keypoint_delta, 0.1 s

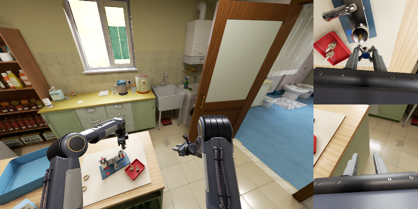R 144 683 522, -51 64 58, 75 0 66, 34. L -251 676 529, 0 100 0, -26 0 97, 30. Base. Camera 822, 0 51 86, 100 0 0

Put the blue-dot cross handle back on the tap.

R500500500500500500500500500 L492488491511500472489499528 B500500500
